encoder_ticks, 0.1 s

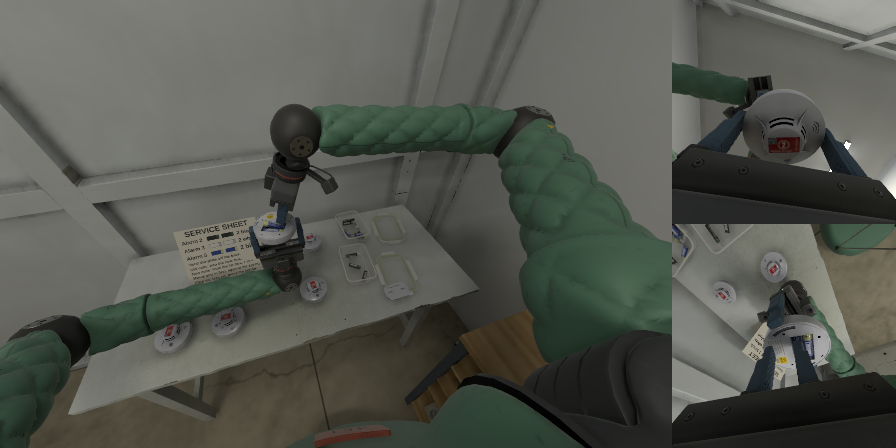R joints 93 41 -83 133 85 -82 21, 574 -26 414, 19 24 -95, -93 34 -10, 26. L joints 55 30 -92 110 -126 -98 97, 569 -2 379, 0 0 100, 0 100 0, 99. Torso joints 753. Base. Head -17 42. Camera 144 -26 758, 70 -22 -68, -29 -96 0
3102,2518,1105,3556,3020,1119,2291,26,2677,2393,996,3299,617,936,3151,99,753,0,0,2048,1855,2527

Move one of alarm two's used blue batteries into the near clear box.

3122,2471,1103,3518,3099,1067,2305,26,2677,2393,996,3300,617,936,3152,89,753,0,0,2048,1856,2526
